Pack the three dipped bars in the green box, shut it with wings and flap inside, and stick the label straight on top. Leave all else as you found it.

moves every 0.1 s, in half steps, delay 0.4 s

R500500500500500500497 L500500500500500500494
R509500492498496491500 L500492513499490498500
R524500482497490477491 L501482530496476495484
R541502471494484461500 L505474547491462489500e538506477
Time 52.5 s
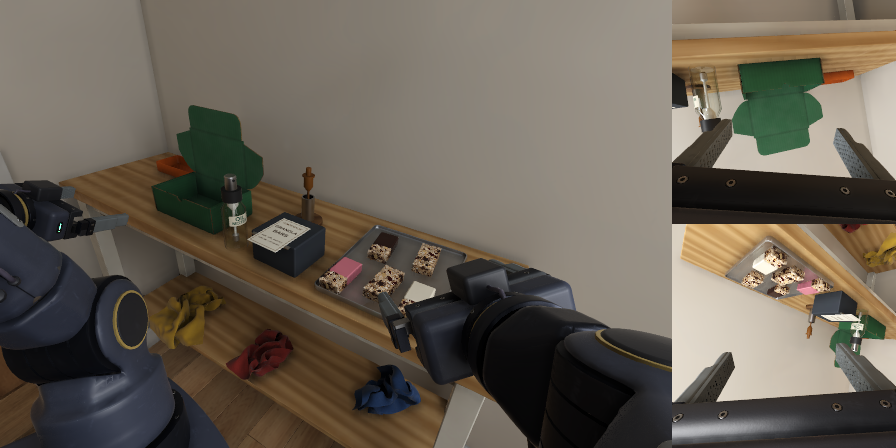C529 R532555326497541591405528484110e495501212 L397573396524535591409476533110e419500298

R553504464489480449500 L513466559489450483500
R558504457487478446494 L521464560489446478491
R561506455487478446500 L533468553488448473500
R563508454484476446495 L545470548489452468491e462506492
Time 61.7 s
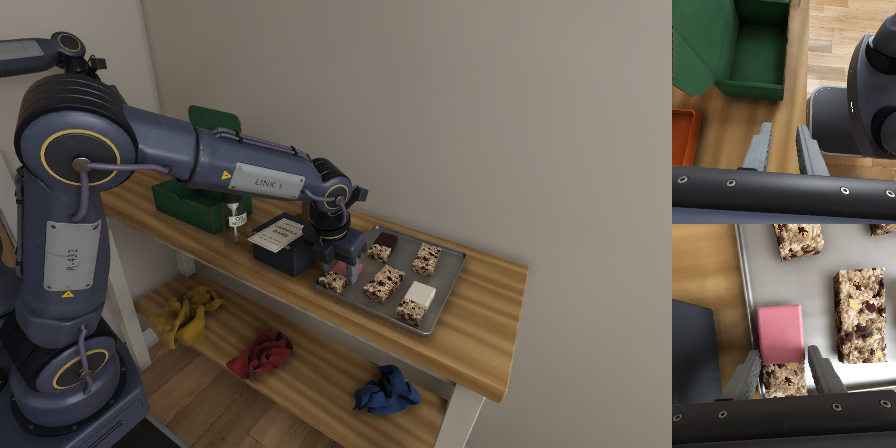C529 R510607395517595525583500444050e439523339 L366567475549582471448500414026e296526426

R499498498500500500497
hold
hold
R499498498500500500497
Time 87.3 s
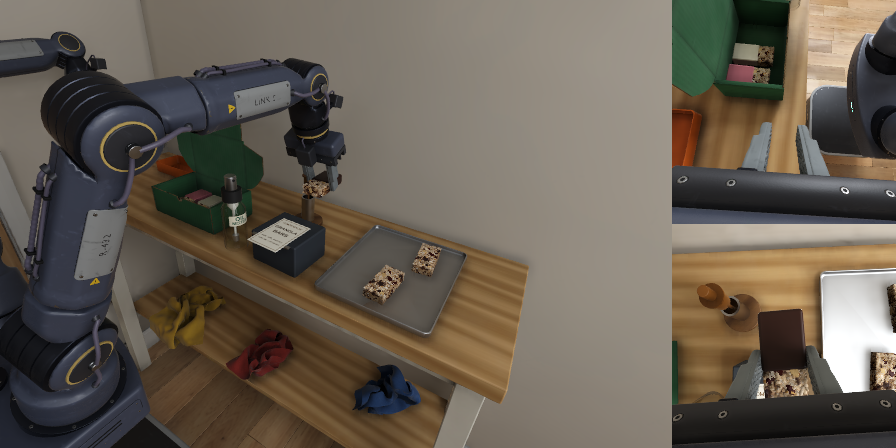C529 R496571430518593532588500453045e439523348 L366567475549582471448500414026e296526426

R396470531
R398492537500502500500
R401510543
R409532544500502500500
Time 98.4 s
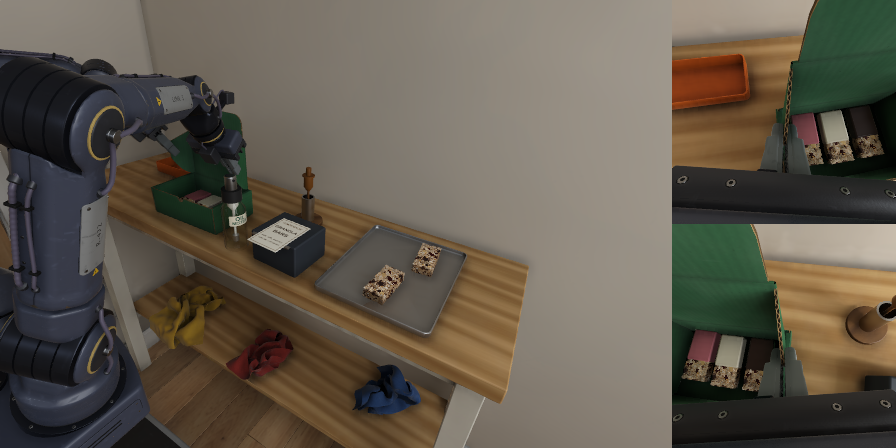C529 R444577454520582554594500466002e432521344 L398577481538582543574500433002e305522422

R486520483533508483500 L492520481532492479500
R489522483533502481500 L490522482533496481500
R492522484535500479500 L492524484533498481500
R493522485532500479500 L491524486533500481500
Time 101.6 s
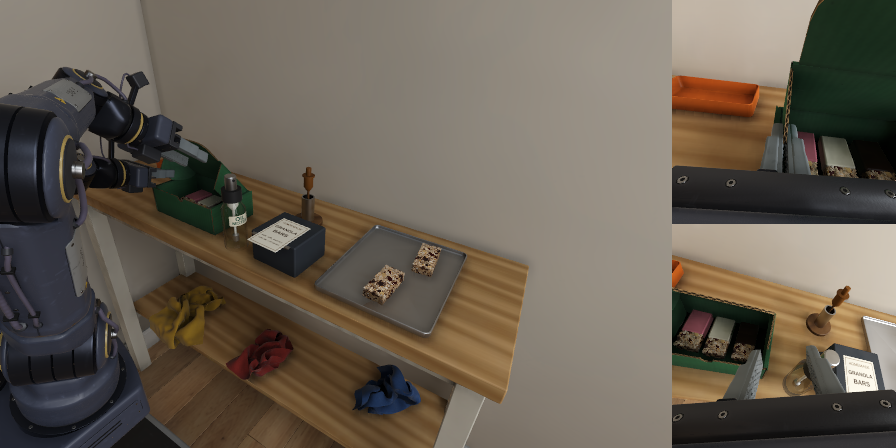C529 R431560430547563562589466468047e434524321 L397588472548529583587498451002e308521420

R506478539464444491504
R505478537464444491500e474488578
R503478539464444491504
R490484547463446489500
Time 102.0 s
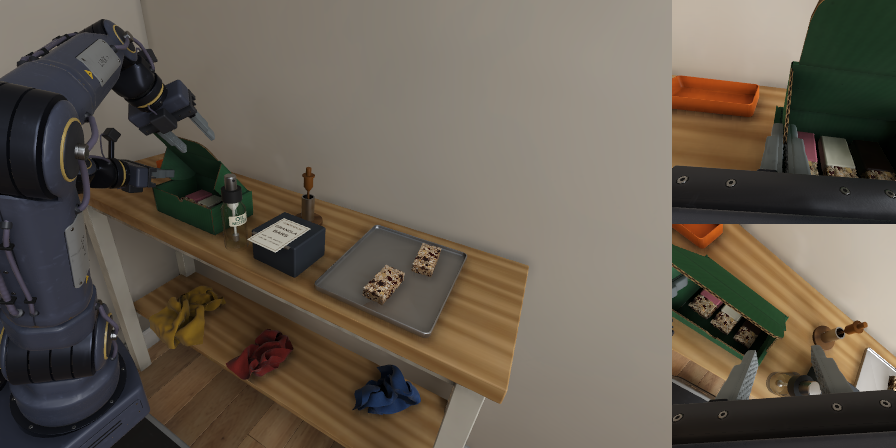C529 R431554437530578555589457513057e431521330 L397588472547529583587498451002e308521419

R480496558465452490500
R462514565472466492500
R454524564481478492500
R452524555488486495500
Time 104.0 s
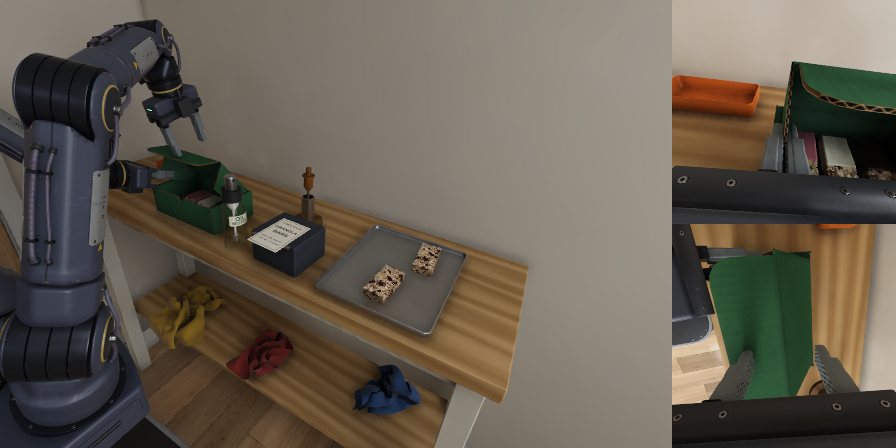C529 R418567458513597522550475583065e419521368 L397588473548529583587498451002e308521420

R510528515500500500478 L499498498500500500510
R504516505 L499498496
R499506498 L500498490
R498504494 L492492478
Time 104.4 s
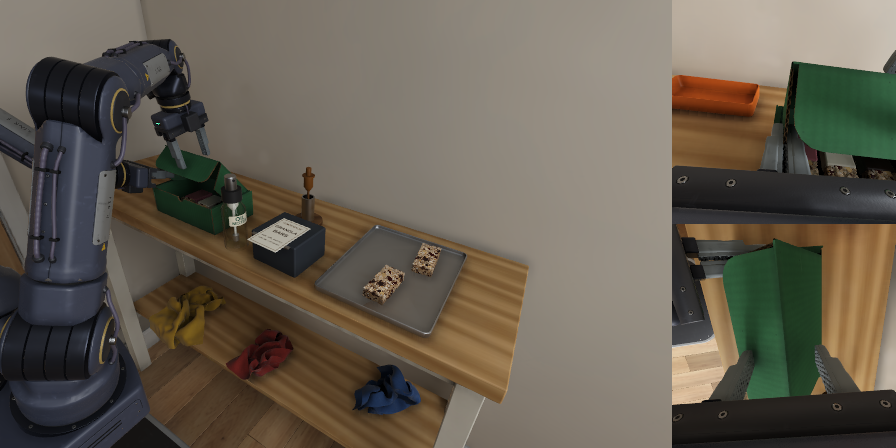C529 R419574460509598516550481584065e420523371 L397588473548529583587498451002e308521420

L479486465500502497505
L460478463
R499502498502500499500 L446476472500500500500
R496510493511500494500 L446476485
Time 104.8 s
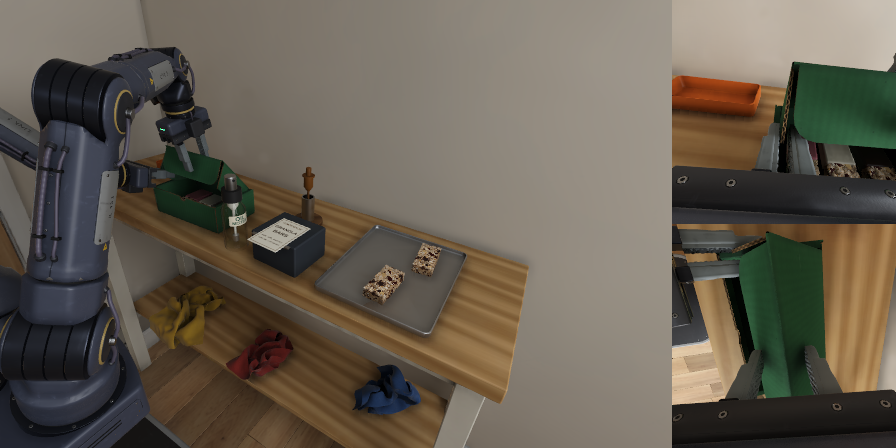C529 R420577461510598517550481584044e420523373 L396588472547530583587498451012e308521420

R495518488520500486500 L455482493
R494526484529500481500 L473490496
R494528484532502482500
R494530484533502481500
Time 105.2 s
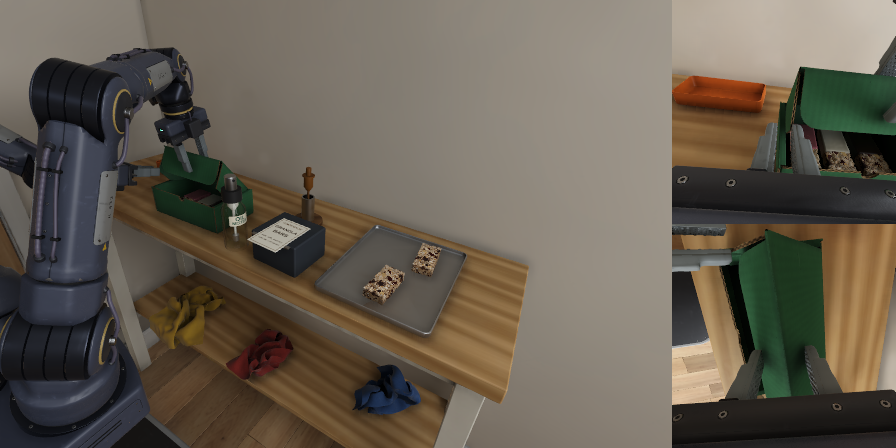C529 R419577460510598518550479584044e420523372 L388584466548529583587498451014e298521412

R494532487533500481500
R495532488533500481500
R494532489529500484504
R495522491505500496500
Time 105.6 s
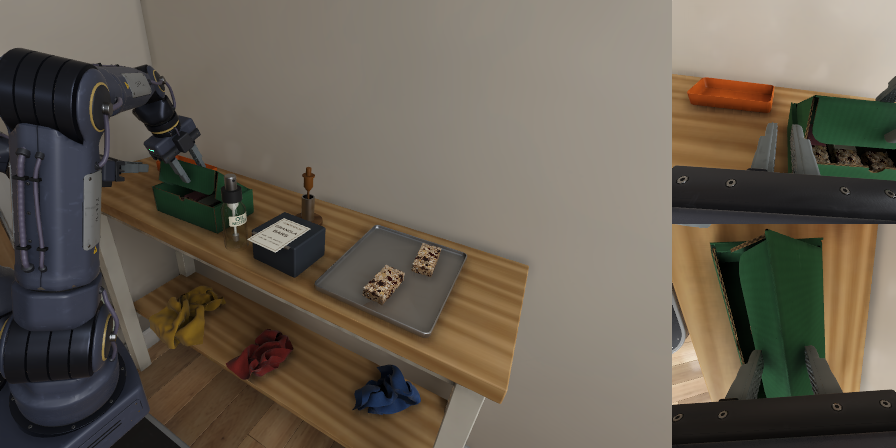C529 R418582458522590537547457577044e420520361 L383582466548529583587498451014e290523406

R496512493480500511509
R496502493467500519500
R493504488464500522509
R493502485464500522500
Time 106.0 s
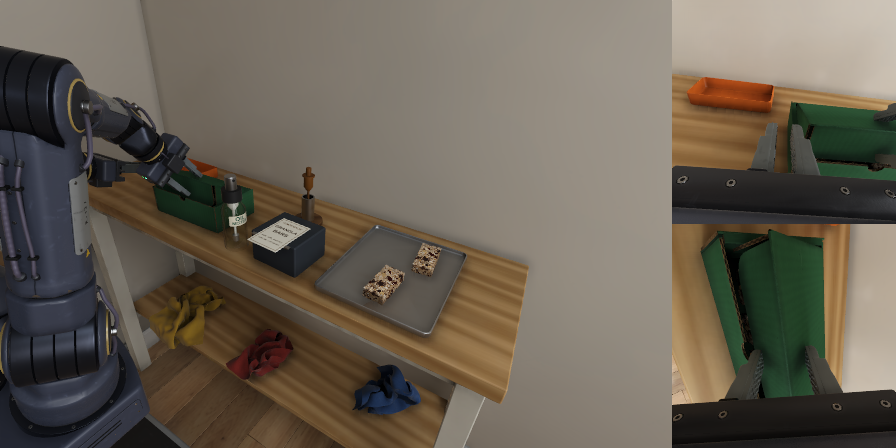C529 R416589455532578554540437567047e419518353 L383582466548529583587498451014e290523406

R491502486465500521503
R491510486474500516500
R493518488485500510500
R494520489
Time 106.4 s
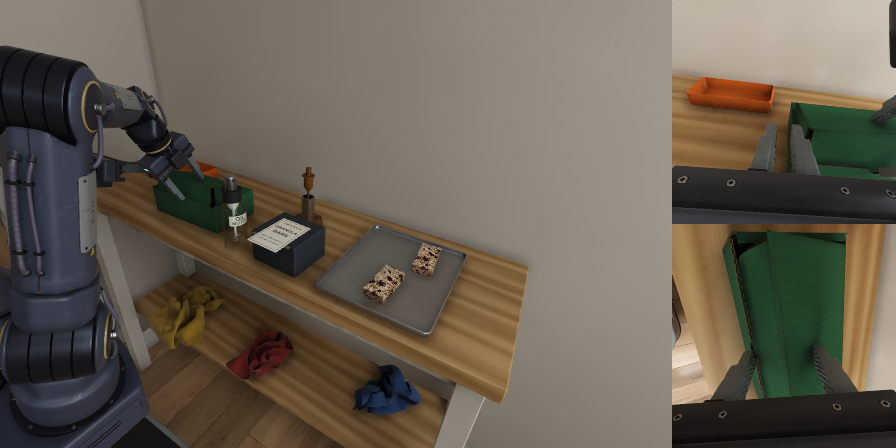C529 R416589454522590537546457577063e420519357 L383582466548529583587498451014e290523406

R495522491
R496520493
R496520495
R497516497
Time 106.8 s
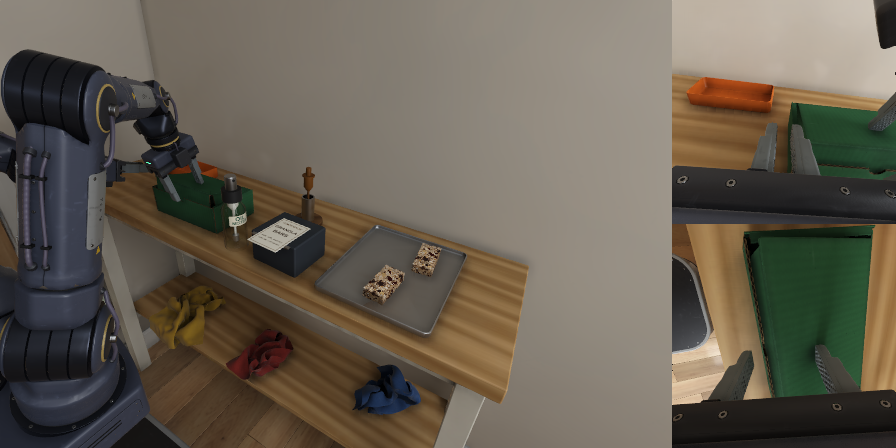C529 R415591452514596523550473582066e421520363 L383582466548529583587498451014e290523406

R499512498498500501500
hold
hold
hold
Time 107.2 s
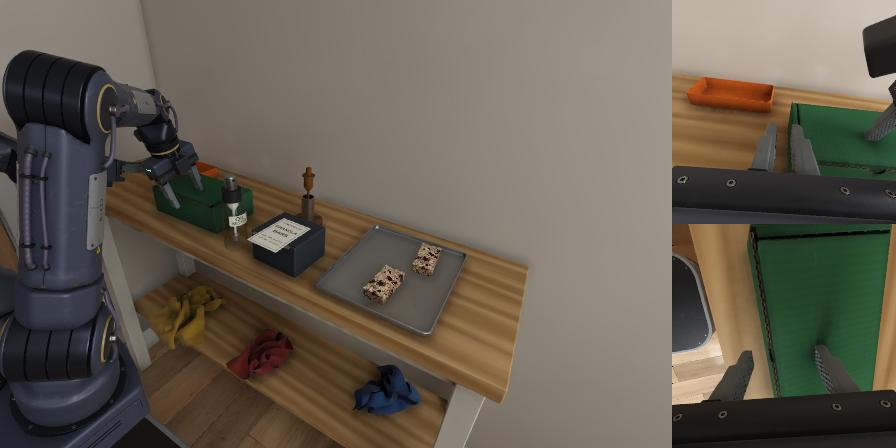C529 R414595451514596523550473583066e421520363 L383582466548529583587498451014e290523406

R500476497e493498495 L502496496507502512503
R503450497498500501490 L504490492518506524505
R520422496502498506500 L507484486526510538500
R542410491505496512477 L510482481531512547506
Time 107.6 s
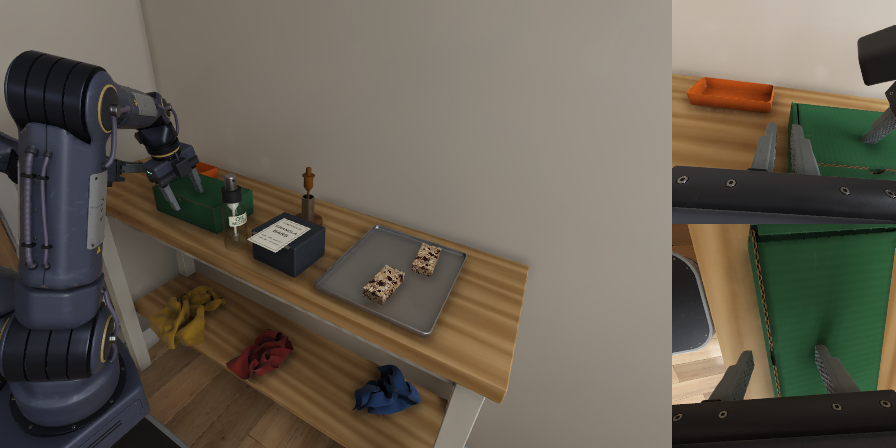C529 R414596451513596523550474583066e421520364 L383582466548529583587498451014e290523406

R562404488506496516500 L526486471535514552500
R567406487507496518476 L541492459538516552500
R571406488507496518500 L562500444538518552500
R569406487507494518488 L578504431538518552500
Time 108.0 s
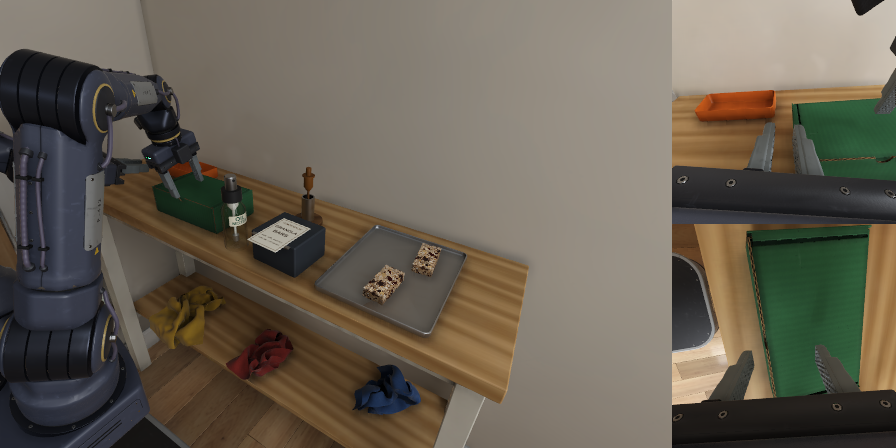C529 R417586451511597523550475583062e421520362 L384580464546527584583521448020e291523407

R568410488507494518500 L586508425536518550500
R562416488507496518494 L584510423536516550503
R551432489506498513500 L586508422538518549500
R535452492505498509500 L584508423538518549500
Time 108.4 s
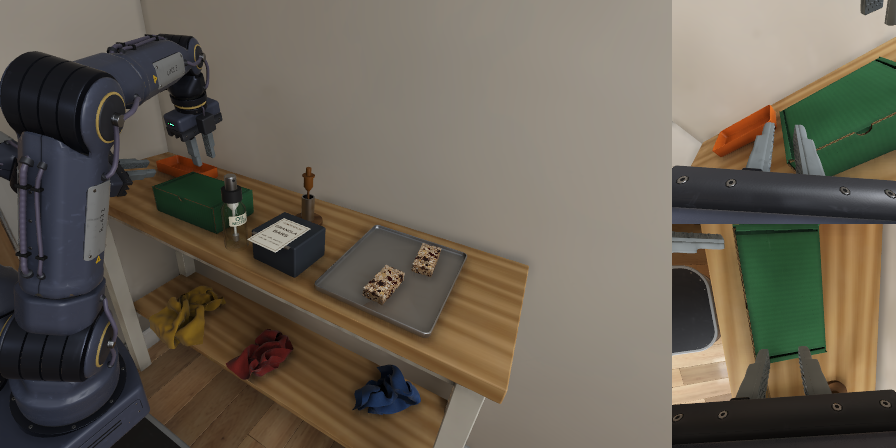C529 R432564448496596528550478584019e428520355 L396579453547521585557566452020e307520416

R515474496 L584508426536518550500
R504490499 L582510427535518549500
L565508441529516538500
L547506456520512528500
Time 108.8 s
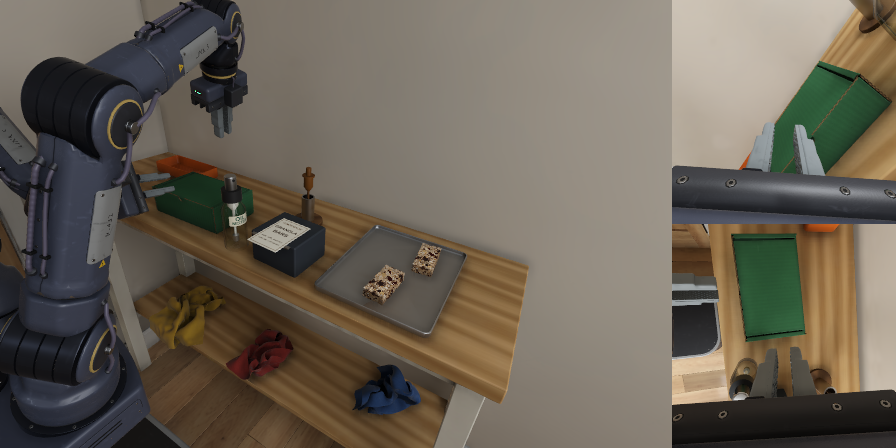C529 R442551447486594532550479584013e431521356 L411581440550517585529589465020e327520419

L524502475511506514500
hold
L499498498
L496498501500500500500
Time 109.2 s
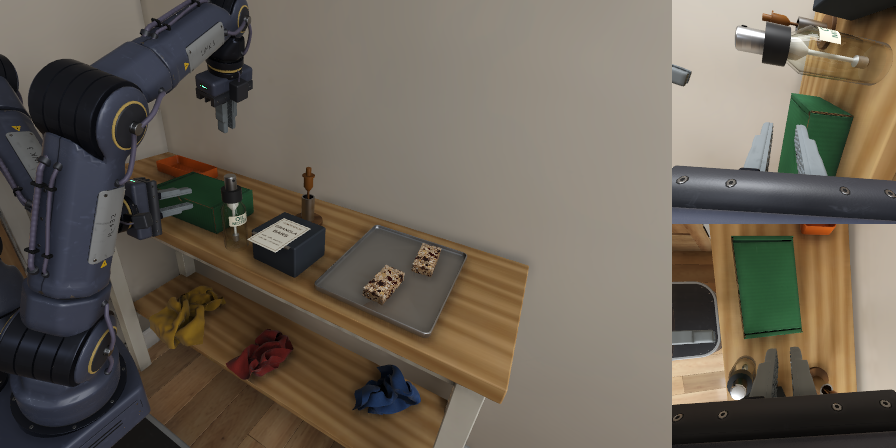C529 R444549446485593532550479584013e431522357 L427583426555514582497599485023e347524415

L497498500
hold
hold
hold
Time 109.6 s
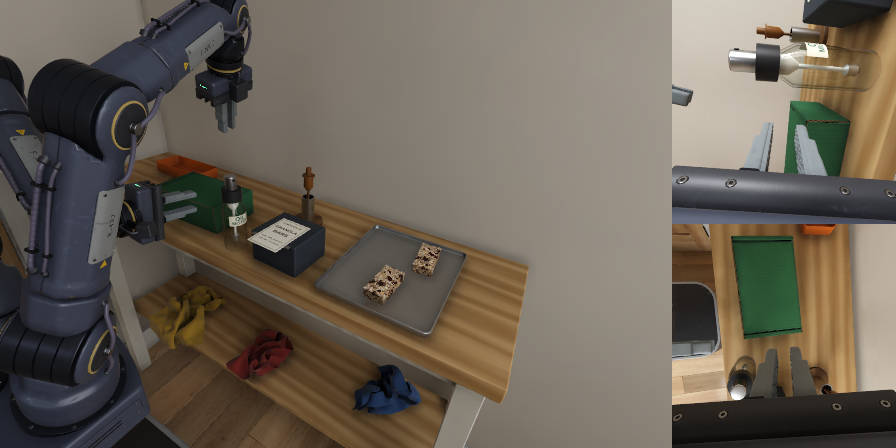C529 R444549446485593532550479584013e431522357 L429583424556514582492599489023e350524414

hold
R496498498 L498498501
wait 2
R497498500
hold
B499497500
B496487501
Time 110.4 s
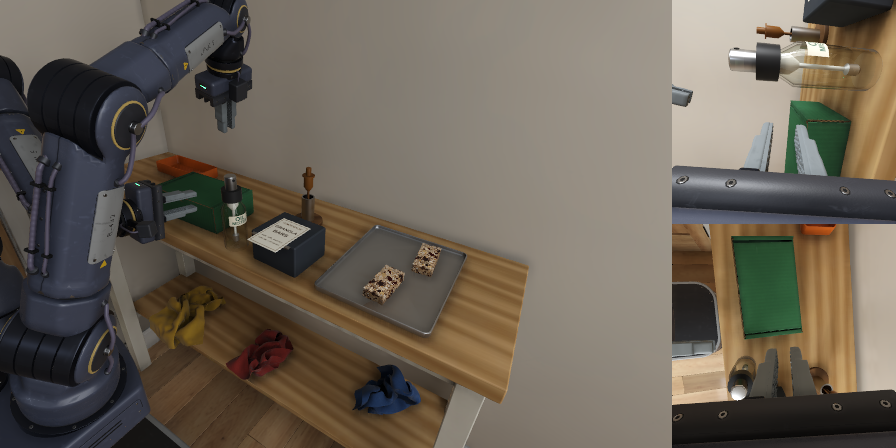C529 R444549446485593532550479584013e431522357 L429583425556514582492599489023e350524414

L497500497 B492474502
B488460502
B485450502
B483443503
B482438504
B482439504
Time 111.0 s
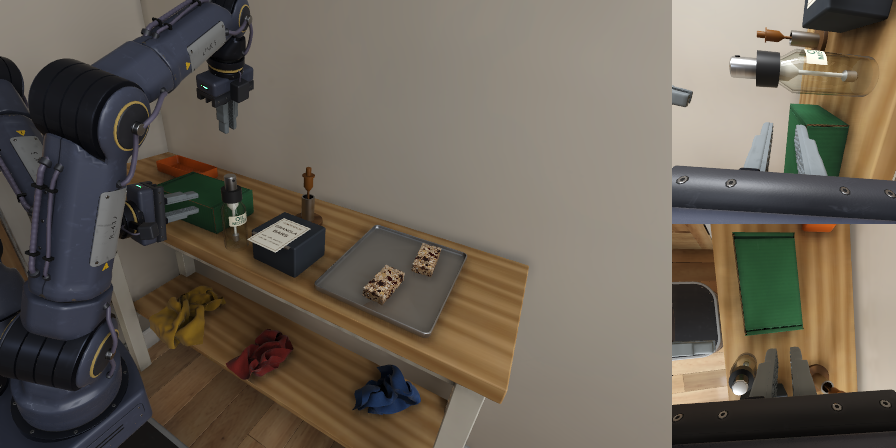C529 R446549444485594532550479584013e435522354 L431583422556514582492599489023e353524410

B484443503
B486451503
B489462502
B492475502
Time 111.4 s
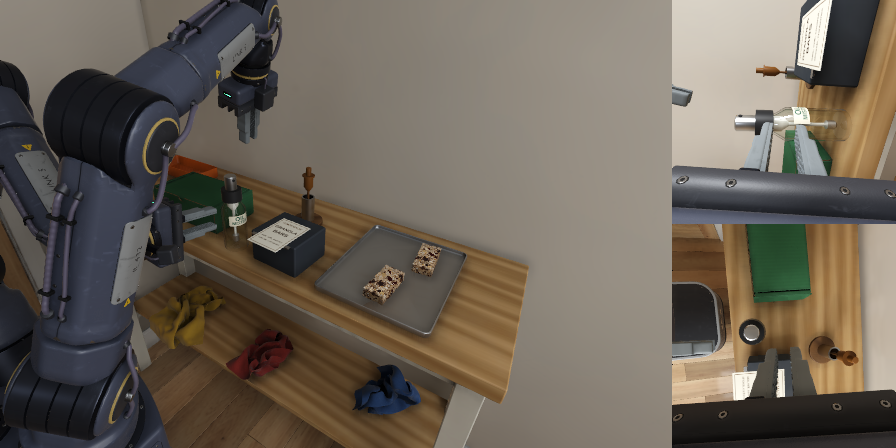C529 R462549427485593532549479585013e451522337 L447583404555514582492599489023e368524393

B496489500
hold
hold
hold
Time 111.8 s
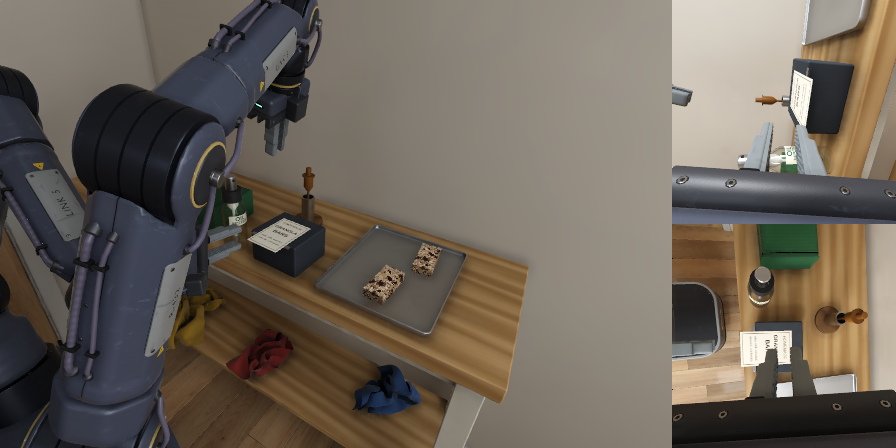C529 R476549412484593532548479585013e465522323 L462583389554514583492599489023e382524378

hold
hold
hold
hold
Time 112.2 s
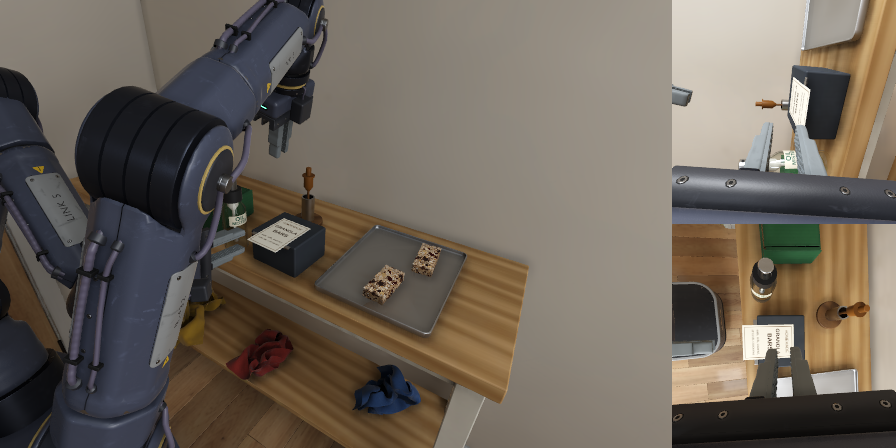C529 R477549410485594532548479585013e467522321 L463583388554514583492599488023e384524375

L505514509
L511530520
L518540532
L520540538500500500490
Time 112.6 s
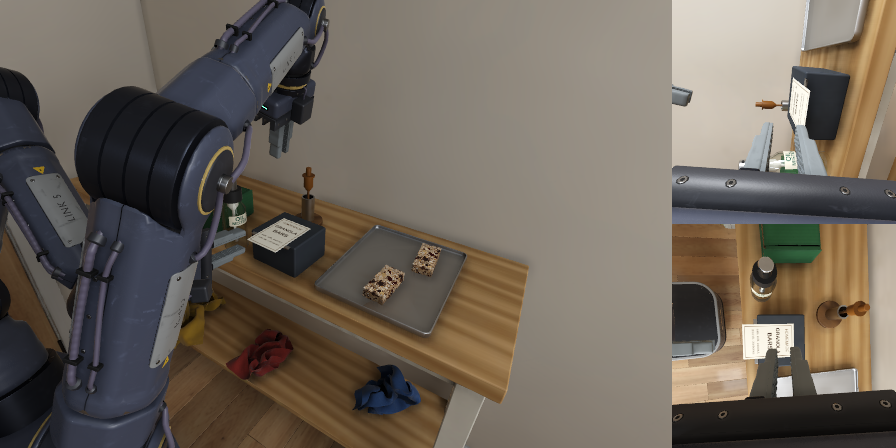C529 R478549410485593532548479585013e467522320 L463583387554514583492599489023e384524375

L522530539
L519514536
L517502530
L516500526
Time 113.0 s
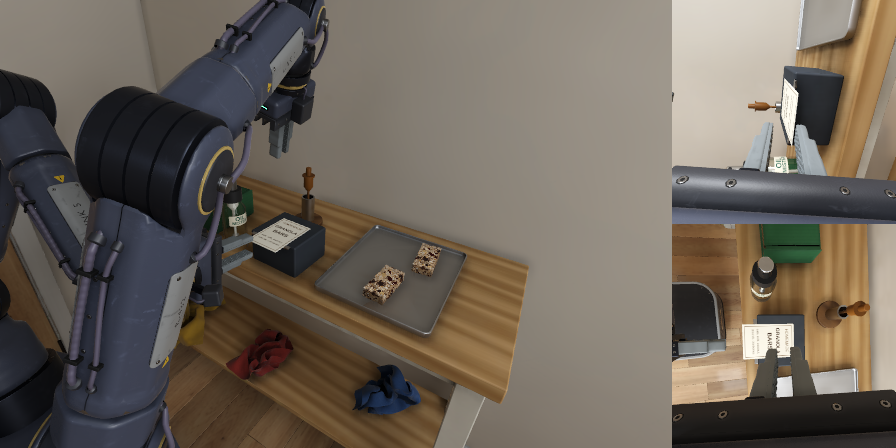C529 R478549410485593532548479585013e467522320 L466589392554514583492599489023e388526377

L509500514
hold
hold
L499498498500502500487
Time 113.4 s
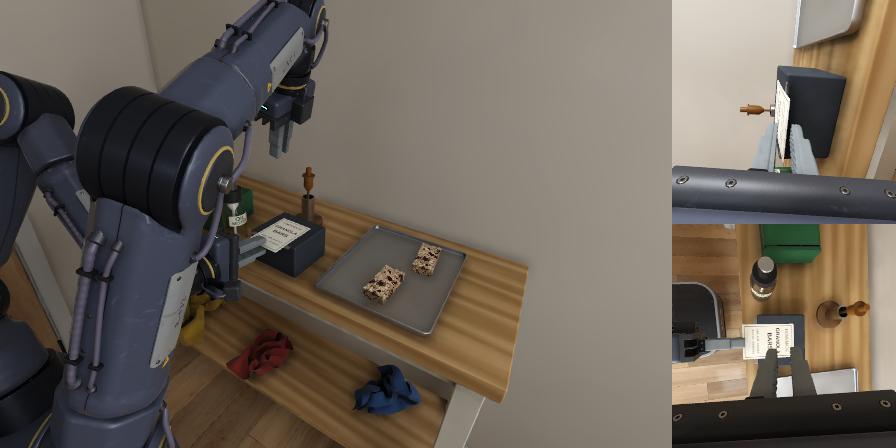C529 R478549410485593532548479585013e467522320 L471592400554514583492599488013e392529380

hold
hold
hold
hold
L496504498
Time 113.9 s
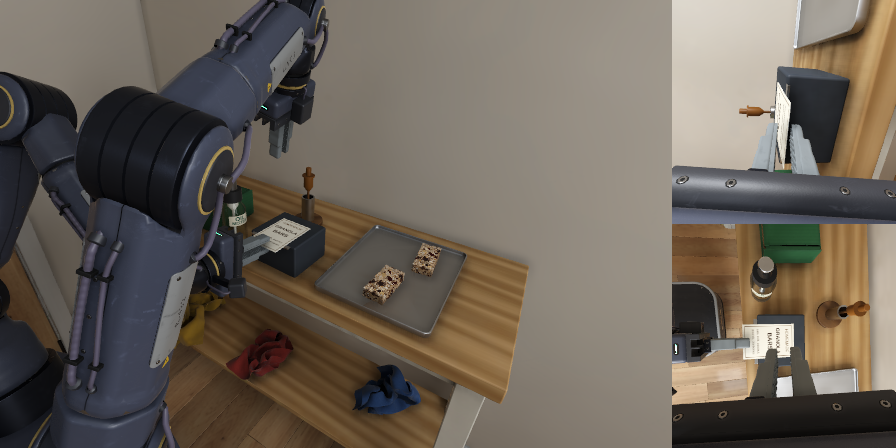C529 R478549410485593532548479585013e467522320 L472592400555514583492599489013e392529381

hold
hold
L494488492
L490470488
L484450477
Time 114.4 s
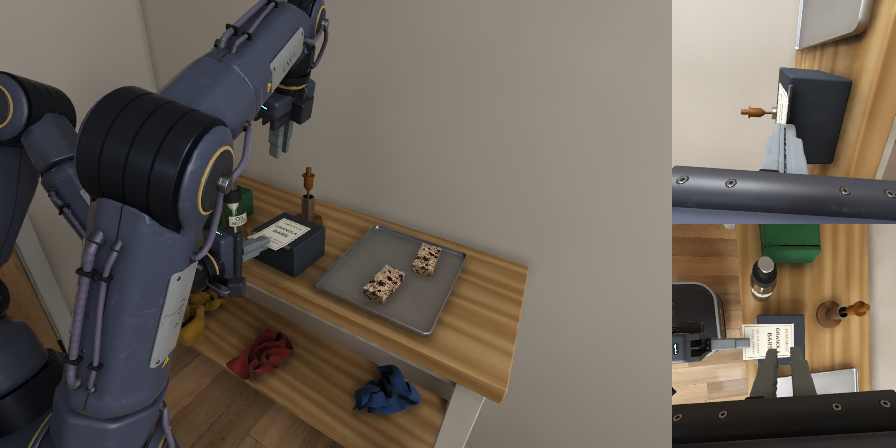C529 R478549410485593532548479585013e467522320 L472592401555513583493599489000e392529381

L480440475
L481434480
L481426487500498500500
L480412498
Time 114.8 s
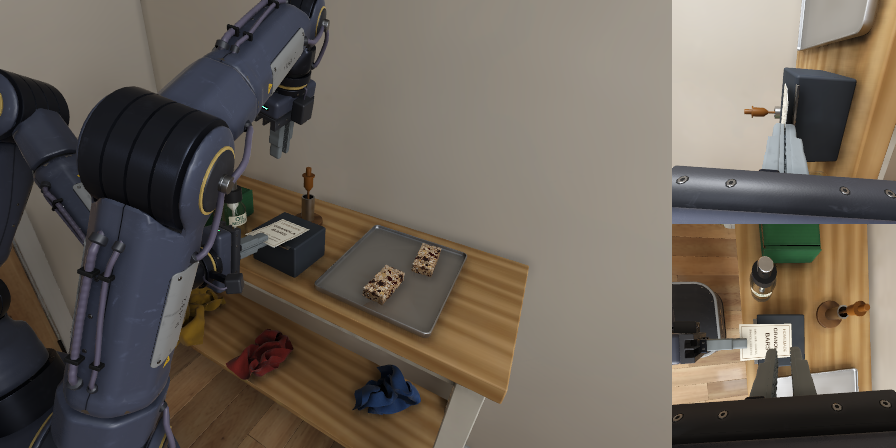C529 R478549410485593532548479585013e467522320 L471588399555514583492599489000e390528380

L477406513500496500500
L470408535
L462424552502496499500
L453448572502496499500
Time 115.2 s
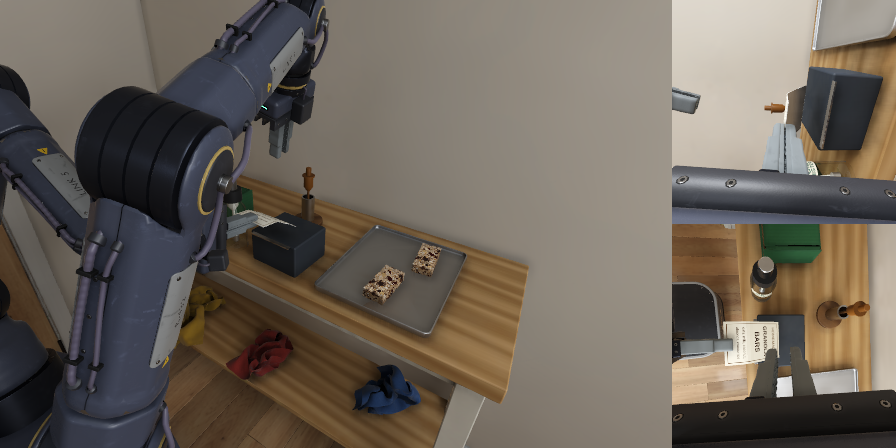C529 R478549410485593532548479585013e467522320 L466572396554514583492599488000e376522378

L448476582500496500500
L443494591500496500500
L444500590
L453504575500498500500
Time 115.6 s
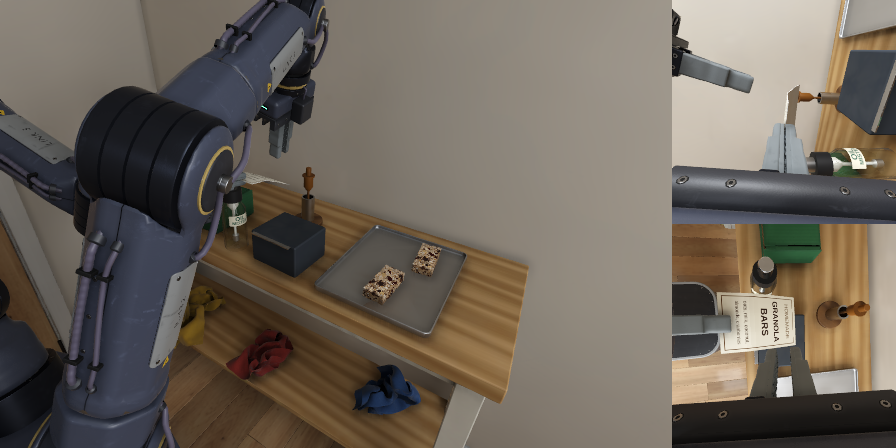C529 R478549410485593532548479585013e467522320 L461557404552514584493599489000e363520378

L462502557
L479500531500498500500
hold
hold
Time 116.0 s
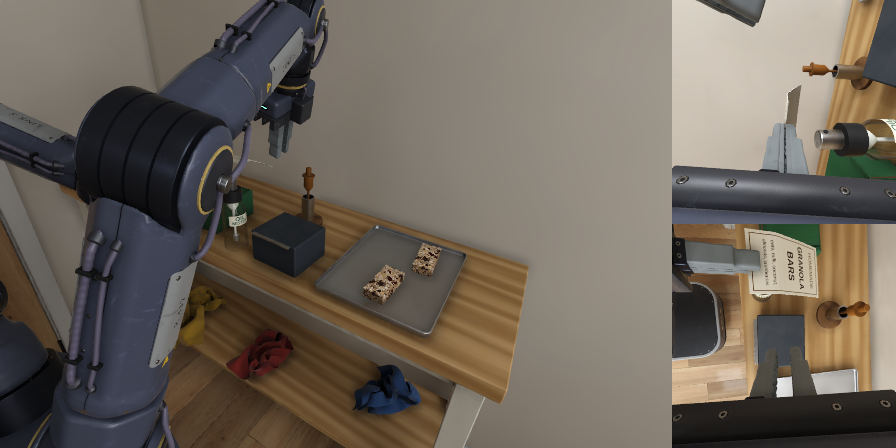C529 R478549410485593532548479585013e467522320 L450556422550514585493599488000e349520378

hold
hold
hold
hold
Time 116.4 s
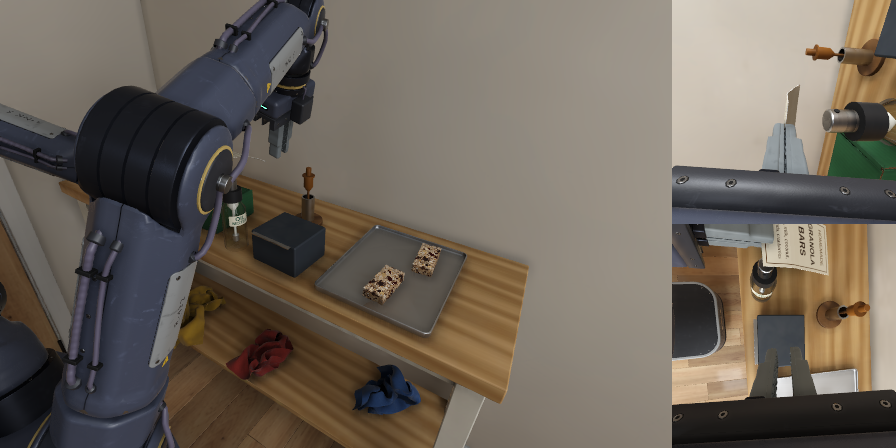C529 R478549410485593532548479585013e467522320 L447557428550514586493599488000e344520378

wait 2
B501504500
B503514501
B506529501
B509544502
B511554502
B512558503
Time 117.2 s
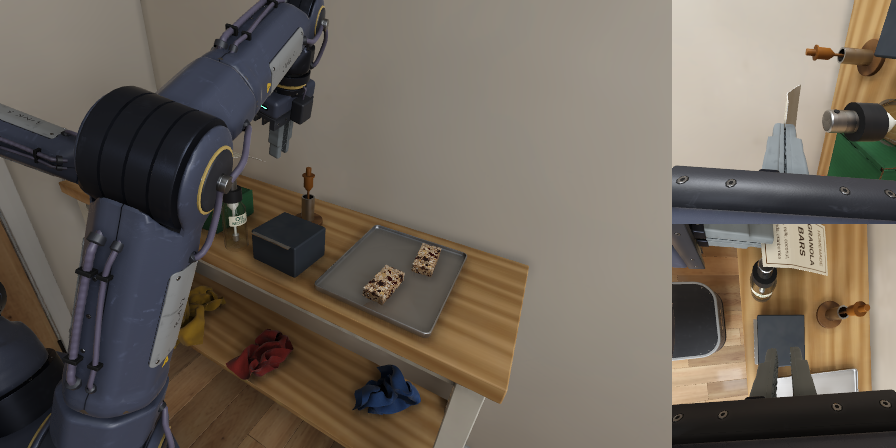C529 R477549410485593532548479585013e467522321 L447557428549514586493599488000e344520378

B512557503
B511552503
B509540502
B506526501
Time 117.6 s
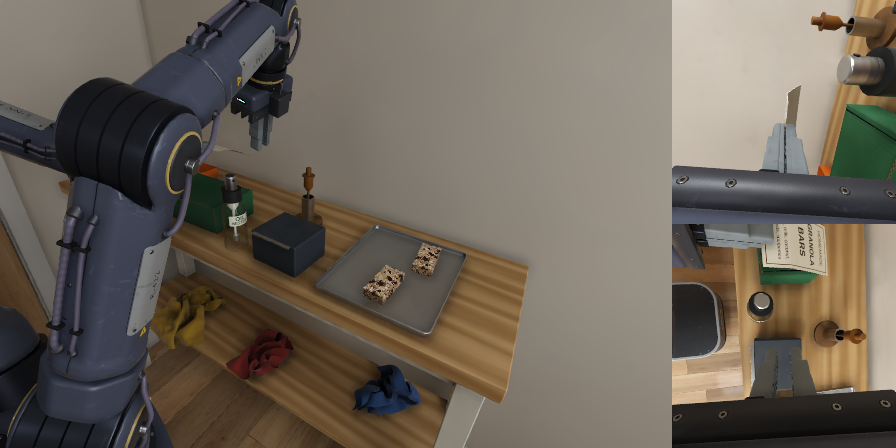C529 R465549421484593532548479585013e455522332 L434557439549514586493599488000e332520388

B502511500
hold
hold
hold
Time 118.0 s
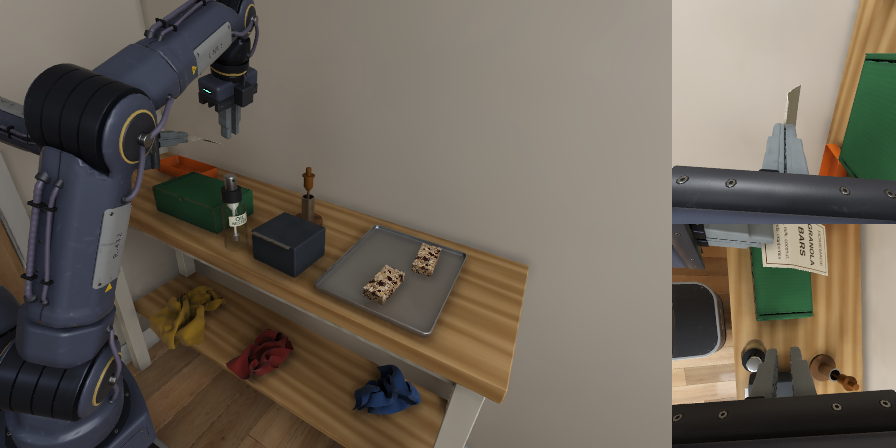C529 R447549437484594532547479586013e438522347 L416557454548514586493599488000e315520402

hold
hold
hold
R496502501 L499502498
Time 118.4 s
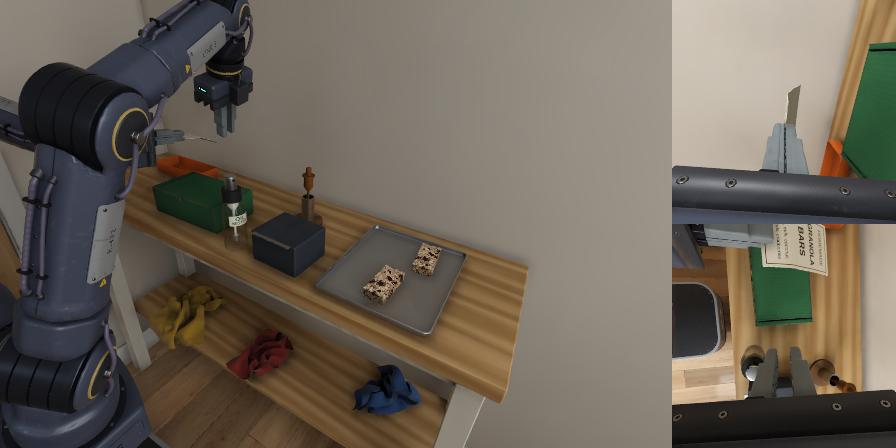C529 R446549437484593532547479585013e436522348 L415556455549514586493599488000e313520404

R483516514498500501500 L499524498
R464532529494500502500 L499552498
R448550548491500505500 L498574501
R436560558491500505500 L498584501
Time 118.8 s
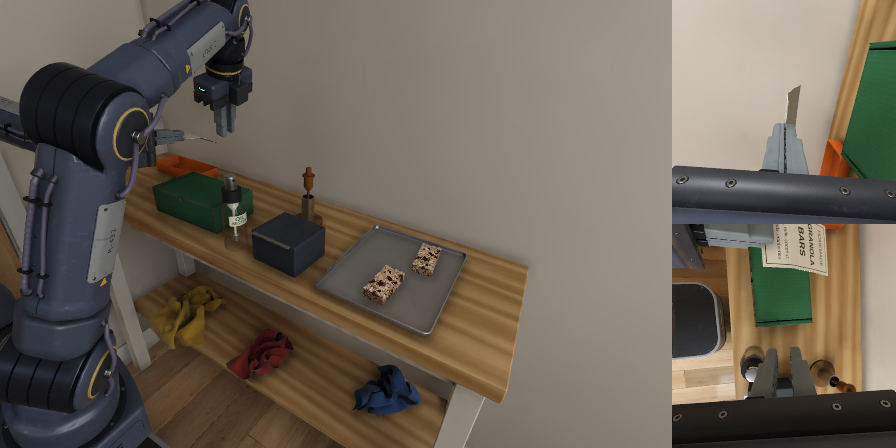C529 R446549438484593532547479586013e436522348 L414557456548514586493599488000e313520404

R431566562491500505500 L498584501
R427566563489500506500 L500578500
R431564562489502506500 L500560500
R433564560491502505500 L500544500
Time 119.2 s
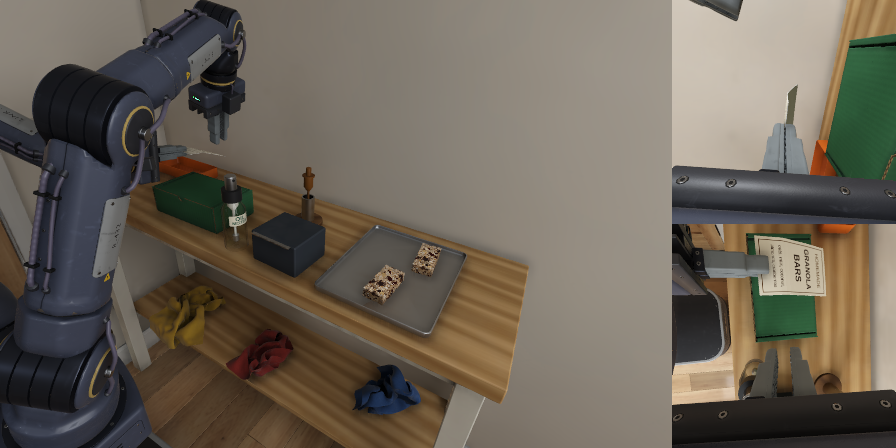C529 R438556445482594528548484586013e435522354 L414568456548514586493599488000e317520407

R444566551494500505500 L497532497
R456566538494500505500 L498526494
R480558519 L496522493
R489548506 L496520493500500500513
